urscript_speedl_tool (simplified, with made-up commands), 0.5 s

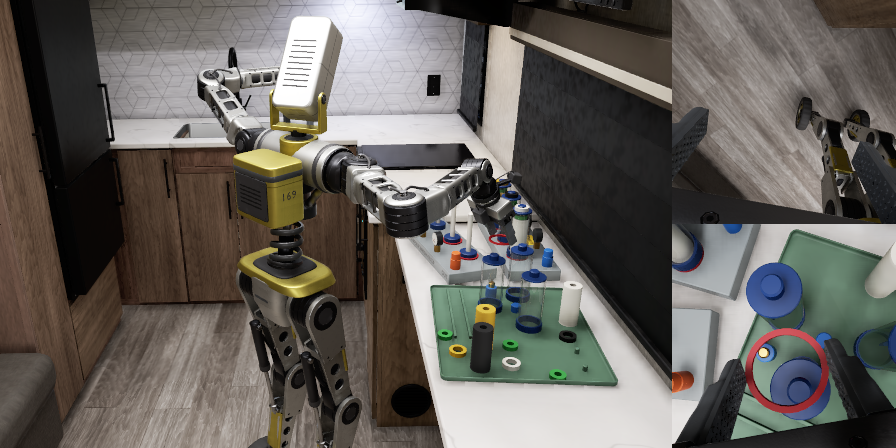R 408 655 1509, 41 88 24, 50 0 -87, 60. L -136 566 2191, 0 100 0, 68 0 -74, 110. Base. Camera 862, -1 38 93, 100 1 0

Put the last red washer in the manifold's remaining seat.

right: speedl(in_tool([0.139, -0.193, 0.060, 0.19, 0.00, -0.34]), a=5)
right: rq_move(138)
left: speedl(in_tool([0.000, 0.000, 0.000, 0.00, 0.00, 0.00]), a=5)
left: rq_move(0)
set_base([0.000, 0.000, 0.000])
